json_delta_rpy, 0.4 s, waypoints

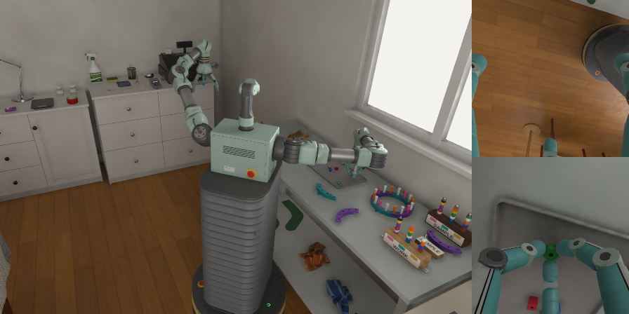R 422 -505 41, -1 0 -100, -53 85 0, 15, tips 0 -15 147, 14 8 146, -14 8 146. L 498 414 398, 0 0 -100, 0 -100 0, 142, tips 0 82 147, 71 -41 147, -71 -41 147. Base. Camera -1323 -427 1044, 82 29 -49, 34 -94 2

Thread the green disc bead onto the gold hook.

{"right": {"position": {"x": -50.0, "y": -57.5, "z": 65.6}, "rotation": {"roll": 0.0, "pitch": -0.1, "yaw": -5.3}, "grip": 0.00, "thumb": {"thumb_x": 0.0, "thumb_y": 3.0, "thumb_z": -1.2}, "index": {"index_x": -3.8, "index_y": -2.5, "index_z": -2.0}, "middle": {"middle_x": 3.4, "middle_y": -2.4, "middle_z": -1.9}}, "left": {"position": {"x": -0.6, "y": 0.6, "z": 0.1}}, "base": {"forward": -0.1, "left": 0.0, "turn_left": 0.0}}
